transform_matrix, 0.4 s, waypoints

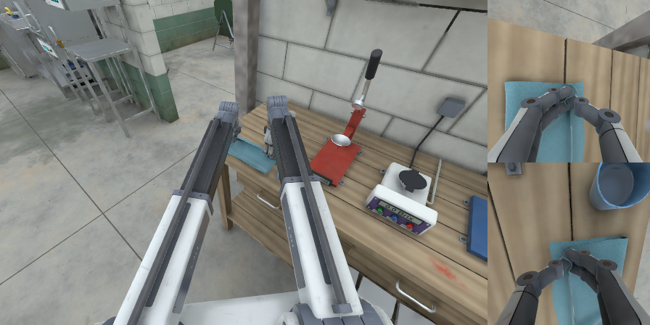R 667 -195 32, 0 -4 -100, -70 71 -3, 0, tips 0 -5 145, 12 3 146, -12 6 146. L 805 -39 34, 47 -8 -88, 64 -66 40, 0, tips 0 5 145, 12 -3 146, -12 -4 146. Camera 42 -8 654, 69 -7 -72, -10 -100 0
right matrix: -0.710 -0.704 0.005 0.667 -0.703 0.710 -0.040 -0.195 0.024 -0.032 -0.999 0.032; gripper: 0.000; thumb: 0.000 -0.005 0.145; index: 0.012 0.003 0.146; middle: -0.012 0.006 0.146
left matrix: 0.616 0.635 0.466 0.805 0.745 -0.662 -0.081 -0.039 0.257 0.397 -0.881 0.034; gripper: 0.000; thumb: 0.000 0.005 0.145; index: 0.012 -0.003 0.146; middle: -0.012 -0.004 0.146

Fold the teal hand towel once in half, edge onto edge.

right matrix: -0.711 -0.703 0.005 0.667 -0.703 0.710 -0.041 -0.197 0.026 -0.033 -0.999 0.033; gripper: 0.033; thumb: 0.000 -0.026 0.145; index: 0.012 0.025 0.146; middle: -0.012 0.024 0.146
left matrix: 0.615 0.635 0.468 0.805 0.746 -0.661 -0.084 -0.038 0.256 0.401 -0.880 0.036; gripper: 0.034; thumb: 0.000 0.026 0.145; index: 0.012 -0.024 0.146; middle: -0.012 -0.025 0.147
